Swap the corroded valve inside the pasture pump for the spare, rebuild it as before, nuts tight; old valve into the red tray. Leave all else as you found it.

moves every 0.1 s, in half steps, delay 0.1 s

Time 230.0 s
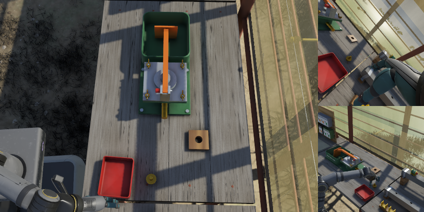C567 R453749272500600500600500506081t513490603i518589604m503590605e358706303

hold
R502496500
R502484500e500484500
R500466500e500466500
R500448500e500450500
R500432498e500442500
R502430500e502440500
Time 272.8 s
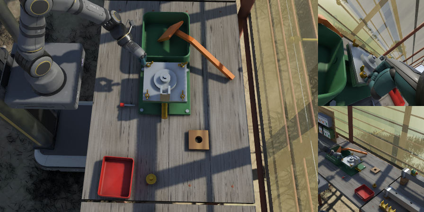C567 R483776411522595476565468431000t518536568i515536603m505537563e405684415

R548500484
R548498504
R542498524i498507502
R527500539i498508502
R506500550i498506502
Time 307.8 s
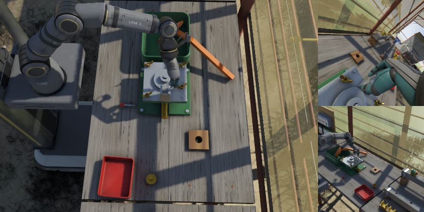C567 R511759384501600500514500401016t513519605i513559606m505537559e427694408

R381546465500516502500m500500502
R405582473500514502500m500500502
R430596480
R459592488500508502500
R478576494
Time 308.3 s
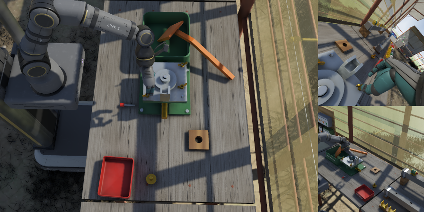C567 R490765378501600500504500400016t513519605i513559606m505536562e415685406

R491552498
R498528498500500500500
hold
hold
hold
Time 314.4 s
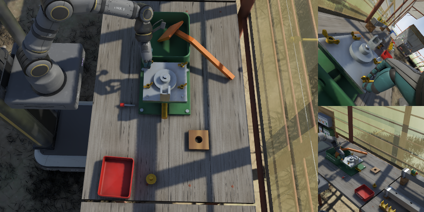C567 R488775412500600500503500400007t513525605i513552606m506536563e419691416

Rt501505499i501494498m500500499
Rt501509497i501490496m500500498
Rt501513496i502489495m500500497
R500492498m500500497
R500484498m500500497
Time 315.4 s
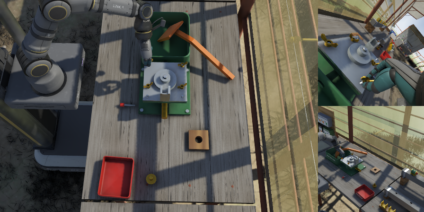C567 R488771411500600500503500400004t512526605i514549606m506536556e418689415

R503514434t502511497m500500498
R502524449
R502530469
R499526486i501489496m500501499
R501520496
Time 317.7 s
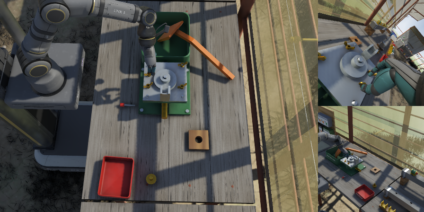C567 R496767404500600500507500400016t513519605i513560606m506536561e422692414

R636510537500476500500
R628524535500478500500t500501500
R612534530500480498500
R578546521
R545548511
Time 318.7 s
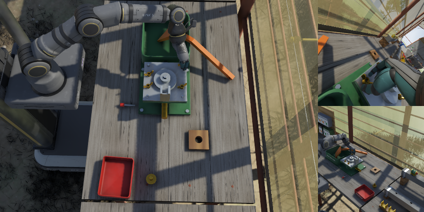C567 R523775411500600500523500403016t513520605i513560606m505536562e440713418

hold
Rt500504500i500496500
Rt500506500i500493500
hold
Rt499506500i500493500
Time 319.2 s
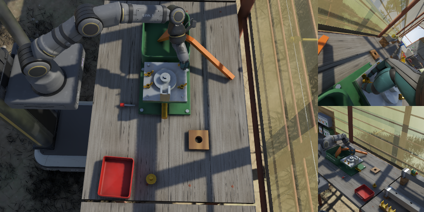C567 R523776411500600500523500403010t513524605i513555606m505536562e440713418

Rt499501500i500493500
Ri501493499
Rt501505498i501495498
Rt501511497i501493497m500500499
Rt502515495i502490496m500500497
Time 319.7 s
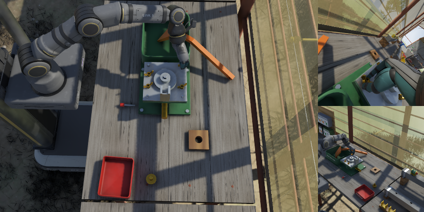C567 R523776411500600500523500403006t513525605i513550606m505537562e440713417

hold
R500498498t502512496i502489496m500500497
R500492498t501511497m500500497
R502484498
R500476498
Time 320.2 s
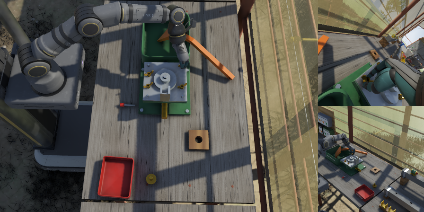C567 R523775411500600500523500403004t512526604i514550605m505537557e439713417

R501472494t503512497m500500498
R499474478
R497482456
R496498440m500500498
R495514434
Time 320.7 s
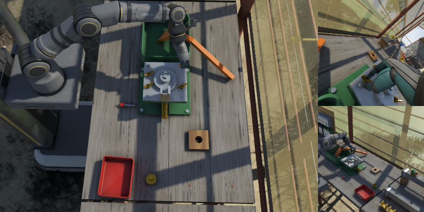C567 R523771407500600500523500403004t513526605i514550605m505537555e438710415

R496524450
R497528468m500501498
R499524486
R499520494
hold
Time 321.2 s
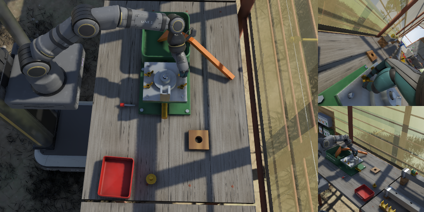C567 R522776400500600500523500403005t513526605i514550605m505538552e438709414

hold
hold
hold
R500502498t502509497i501492497
Rt500503499i500497499
Rt500499500i500501500
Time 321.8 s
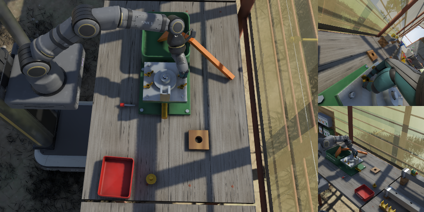C567 R522777400500600500523500403005t513526605i514550605m505538552e439709414

Rt500499500i500501500
Rt500498500i500502500
R500496500t500498500i500502500
R500482500t500496500i500504500
R500466500t500498500i500504500m500500502
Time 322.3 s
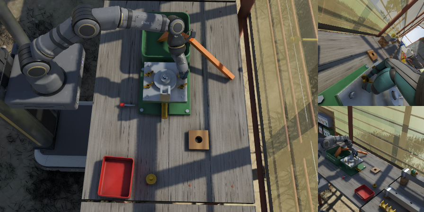C567 R522777400500600500523500403010t513523605i514553606m505538552e439709414

R500456498i499503500m500499505
R500454498
R500466498m500500505
hold
Rm500501503
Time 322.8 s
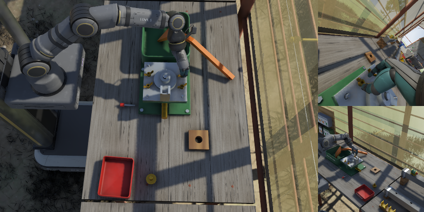C567 R522770400500600500523500403013t513522605i513557606m505537558e437707413

Rm500500502
Rm500500502
hold
Rm500499502
Rt500497501i500505501m500499505
Rt500487502i500515502m499504520
Rt500476500i501522500m498523536
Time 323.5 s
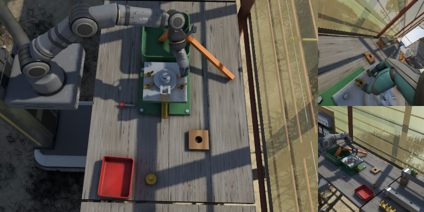C567 R522769400500600500523500403020t513517606i513563607m505536569e437707413

Rt500473498i504525498m499544537
Rt500480497i504518497m499544523
Rm500531507
Rm500516500
hold
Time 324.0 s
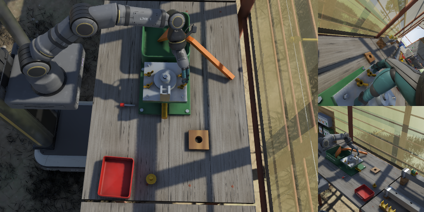C567 R522769400500600500523500403081t512490604i517589604m504586606e437707413

R500498498t500502501i500498501m500497500
R493498497498500500500t500508501i500492501m500490500
R487496495t500512501i500489501m500489500
R478494490496500501500t500511501i501488500m500489500
R469492488496500501500t500509500i501489500m500490500
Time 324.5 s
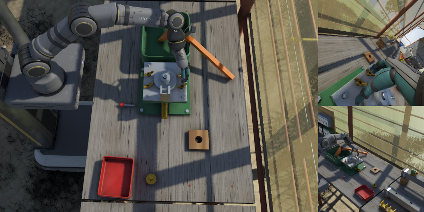C567 R521769400500600499523499403068t512498605i517579606m504578605e437706413

R460490486494500501500i500496500m500495500
R454490483494500501500t500503498i500496500m500496500
R447488482492500500500t500496500i500498500
R445490483492500500500t500502500i500494499m500496499
R445492483492500500500t500501500i500501500m500500499
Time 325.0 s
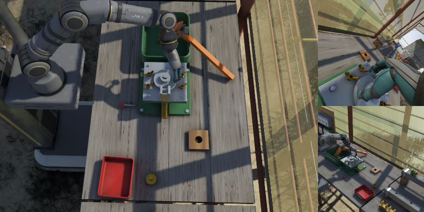C567 R512767397500600495523495403053t512504605i518569605m504569605e429698413

R452500483492500502500t500505500i500499500m500499500
R463510487t500500499i500501500m500501500
R476520491i500499500
R489524494t500504500i500497500m500499500
R495524497t500502500i500501500m500501500
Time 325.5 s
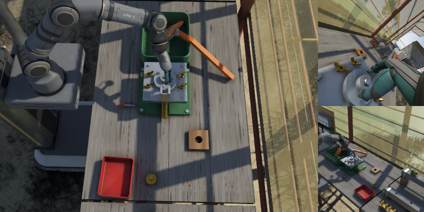C567 R505769395500600491523491403049t513507604i518568605m504569605e425694413

R498524498i500501500
R500520498m500501500
R500514498
hold
hold
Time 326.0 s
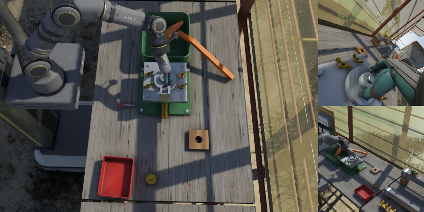C567 R505772395500600491523491403048t513509604i518569605m504570605e426695414

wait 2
Rt500503500i500497500m500497500
Rt500506500i500495500m500495500
Ri500495500
Rt500505500i500495500m500495500
Rt500504500i500495500m500495500
Rt500504500i500495500m500496500
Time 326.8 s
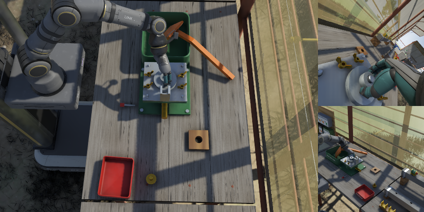C567 R505772395500600491523492403037t513514604i518563605m504564605e426695414

Rt500504500i499500500m500496500
Rt500505500i500496500m500499500
Rt501518496i500488497m500495498
Rt503529491i500480494m500491497
Rt503532489i499478493m500489497
Rt503532488i499477492m500488496
hold
R502496498498500502500t504532488m501489497
R502494500495500505500i498476492
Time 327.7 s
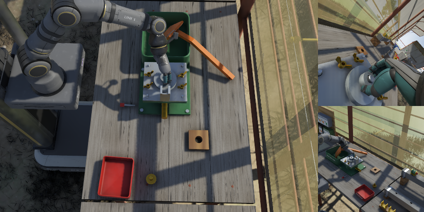C567 R505772395499600491523492403030t513518604i519560605m503559605e426695414

R502492500495500507500
R502490500493500507500
R502488500494502509500
R502484500494502509500
R500484500494502509500
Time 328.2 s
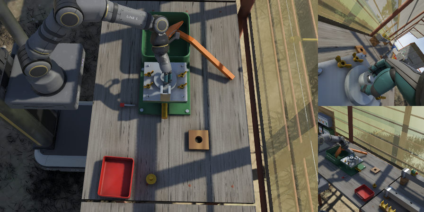C567 R505772395493599488523490403030t513517604i520560606m504559605e428697415

R500478498493500507500
R498466498
R500448498
R500422500
R500404500
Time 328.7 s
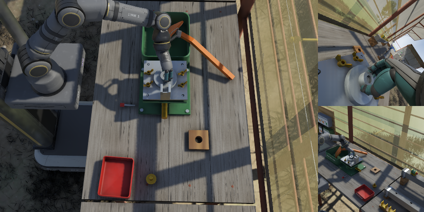C567 R505768395490598485523488403030t513517604i520560606m504559605e428697415

R500394500
R494394499
R471406506
R446424515
R417456523
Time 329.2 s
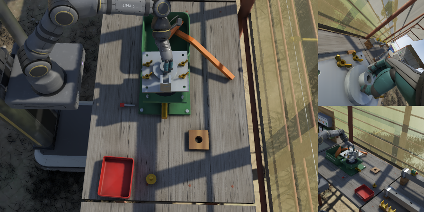C567 R504750395490598485523488403030t513517604i520560606m504559605e424693413

R400482531
R390504531
R386514534
R386522532
R386528534
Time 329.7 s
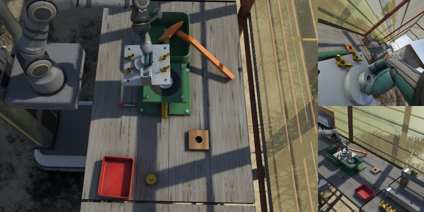C567 R485749401491598485523488404030t513517604i520560606m504559605e410684411

R388534533
R390540533
R394542530
R396548530
R408560527
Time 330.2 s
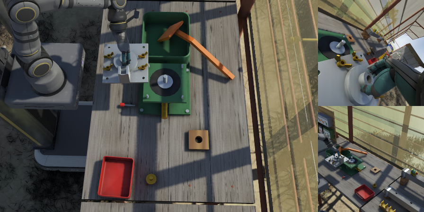C567 R462758408491598485523488404030t513517604i520560606m504559605e396680405

R423574522
R446590515
R465602509
R480606504
R490602500
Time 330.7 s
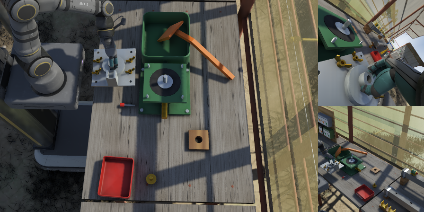C567 R452773411490598485523487404030t513517604i520560606m504559605e397680407

R496584499t505533488i497476491m501489496
R500566498
R500540498
hold
hold
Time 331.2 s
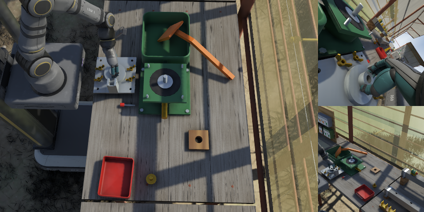C567 R451789411490598485523488404030t515517605i520560606m504559605e406684415

hold
hold
R502500498
R502508498
R502514498
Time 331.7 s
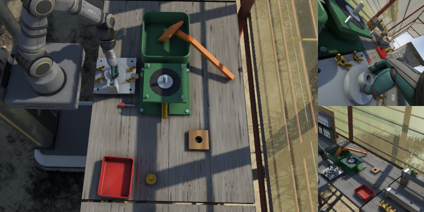C567 R451790411490598485523488403030t515517605i520560606m504559605e407685416

R500518500500502500500
R500518500
R500518498
hold
hold
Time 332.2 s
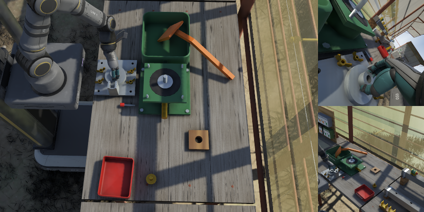C567 R451795411490598485522488403030t515517605i520560606m504559605e410687419

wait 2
R500502498t502526492i497481494m500492497
Rt500509498i498493498m500497499
Rt500499500i500501500m500501500
Rt500499500i501501500m500501500
Rt500498500i501502500m500502500
R500500500t500498500i500502500m500502500
R500484500t500495500i500504500m500504500
R500466500t499497500i499502500
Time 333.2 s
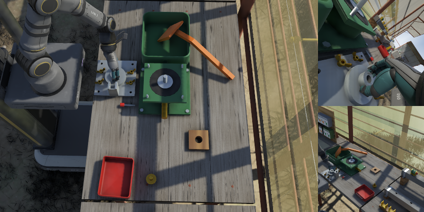C567 R451795411490598485522488403036t514515604i520564606m504562606e410687419

R500444498t499499500i498500500m500501500
R502430498t499502500
R502432498
R502442498t499502500
R500462498
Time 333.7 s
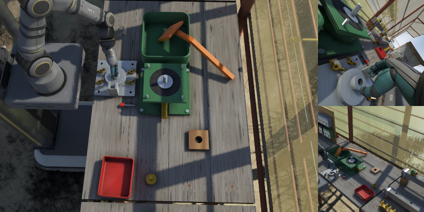C567 R451786411490598485522488403038t513513604i518564606m504564606e404683414

hold
hold
hold
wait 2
Rt500498501i499503501m499496498
Rt500490501i498511501m500485489
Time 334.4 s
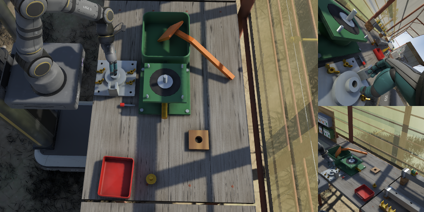C567 R451781411490598485522488403037t513514604i518564606m504564606e402682412

Rt500482500i496519499m501475473
Rt500479498i495520497m501479465
Rt500484498m501489470
Rm501497486
Rm501499494
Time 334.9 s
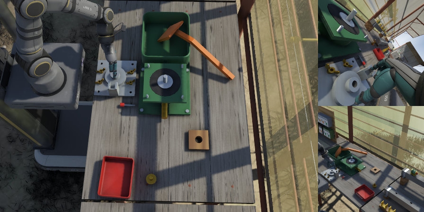C567 R451781411490598485522488403058t512491604i513588604m505537567e402682412

Ri500501500m500500497
hold
R507496496t500508501i500491501
R519494494502502500500t500514501i500488502
R536488486504504497500t500515501i500489501
R555482480504506497500t500512500i500489500
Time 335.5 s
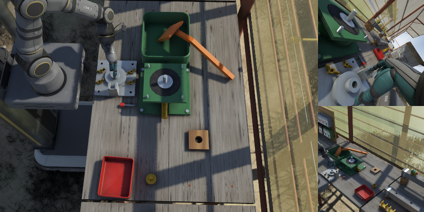C567 R452781411490598485522488403045t513500605i513579605m505537563e402682412

R570476475505508495500t500512500i500489500
R584472470505510495500t500513500i500489500
R592470469507512494500t500511500i500488500
R597470468507512494500t501504499i501494499m500500499
R599468465507512493500t500497500i500499500m501500500
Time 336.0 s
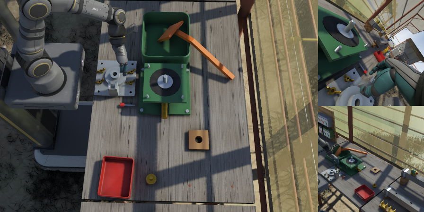C567 R464777407492599489516490402021t513516605i513564606m505536562e406683412

R599468467507512493500t500501500i500498500
R599468465507514493500t500509499i500490499m500500499
R599470465507512493500t500501500i500499500m499500500
R599470465507512493500t500504499i500496499
R597470466507512493500t500498500i500503500m500500501
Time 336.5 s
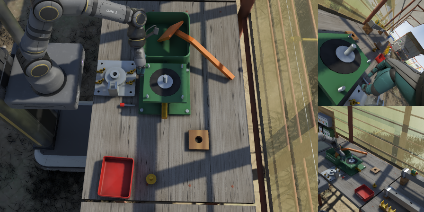C567 R485770401495600495507495400014t513520604i513557605m505536562e417688413

R596470468507512493500
R592476469507512493500
R578490474507510494500
R557510480
R534526487504504497500
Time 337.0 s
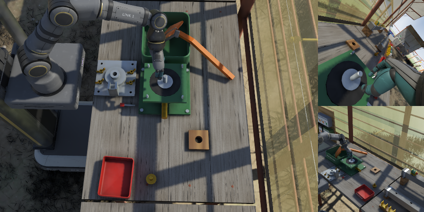C567 R502766395499600499499499400016t513519604i513559605m505536562e427695412

R515534493
R505530497
R502520498
hold
hold
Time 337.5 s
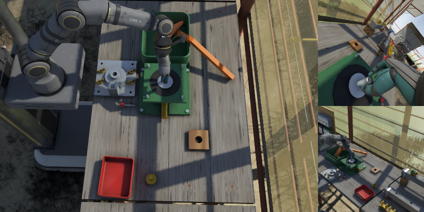C567 R505771394500600500497500400016t513519604i513559605m505536563e430698413

hold
hold
Rt500504500i500498500
Ri500497500
Rt500504500
Rt500503500i500497500
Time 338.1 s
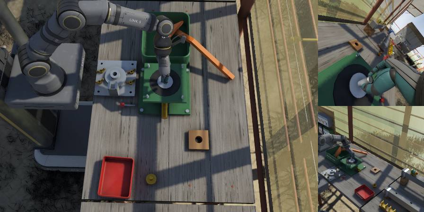C567 R505772394500600500497500400011t513523604i513557605m505536562e430698413

Rt500503500i500497500
Rt500503500i500497500
Rt500498500i500497500
Ri500497500
Ri500497500
Ri500497500
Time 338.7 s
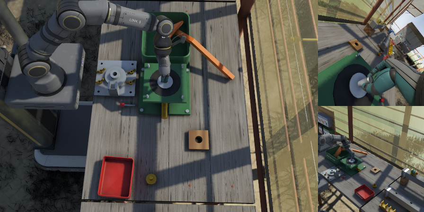C567 R505772394500600500497500400009t513522604i513552605m505536562e430698413

Ri500496500
hold
R500500500t500501500i500499500
Rt500505499i500496498m500500499
Rt500509498i501492497m500500497
Rt501510498i502491497
R500494500t501510498i502491497m500500497
R500482498m500500497
R499464494i501490497
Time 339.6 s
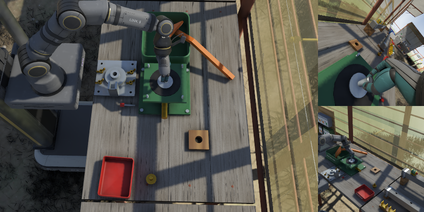C567 R505772394500600500497500400005t513525604i514549605m505537559e430698413

R494442481m500500497
R484432460
R470446424
R456466395m500500498
R447484374
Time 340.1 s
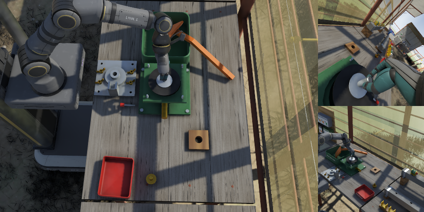C567 R503762388500600500497500400005t513525604i513549605m505537556e424692409

R444494367
R443500363m500501498
R444510365
R444524367
R449548382
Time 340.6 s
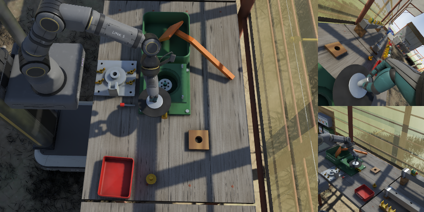C567 R492762363500600500497500400006t513525604i513549605m505538553e418687401

R461580410
R473608438e535522483
R485622466e549532490
R492618481
R494596491
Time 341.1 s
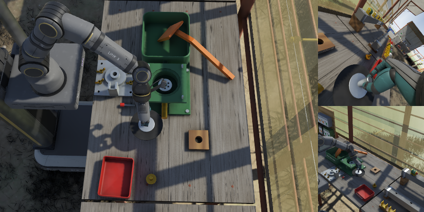C567 R486777349500600500497500400006t513525604i513549605m505538553e421689398

R497572496
R498552498
R500538500
hold
R500510500
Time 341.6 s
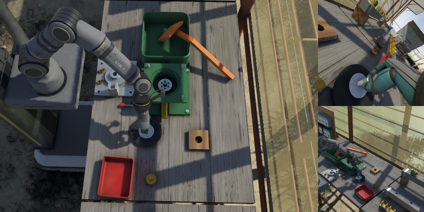C567 R486792348500600500497500400006t513525604i513549605m505538553e429695399

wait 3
Rt501508498i501492497
R500502498t500503499i500497499
Rt500499500i500501500
Rt500499500i500501500
Rt500498500i500502500
R500498500t500498500i500502500
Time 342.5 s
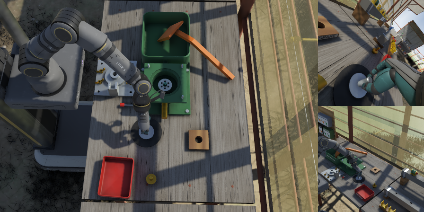C567 R486793347500600500497500400009t513523604i513550605m505538553e430695399

R500480500t500496500i499505500m500500501
R500458502t500491500i499512500m500500503
R503438505t500486500i500516500m500500504
R507424515t500483500i500518500m500499506
R516418538t500486500i500515500m500499506
